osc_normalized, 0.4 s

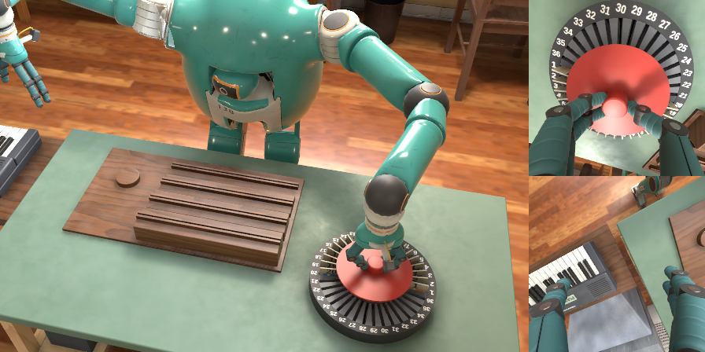R 273 -523 192, 0 0 -100, 48 88 0, 126, tips 0 -75 146, 12 74 147, -12 74 147. L 605 347 91, -13 5 -99, 19 -98 -8, 25, tips 0 20 145, 12 -22 146, -12 -22 146. Base. Camera 1322 217 1039, -70 -9 -71, -14 99 0

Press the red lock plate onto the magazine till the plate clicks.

[0.000, 0.000, 0.000, 0.000, 0.000, 0.000, -1.00, 0.000, 0.000, 0.000, 0.000, 0.000, 0.000, 0.000, 0.000, 0.000, 0.001, -0.001, -0.107, 0.000, 0.000, 0.000, 0.84, 0.000, 0.008, 0.007, 0.000, 0.000, 0.000, 0.000, 0.000, 0.000, 0.000, 0.000, 0.000]
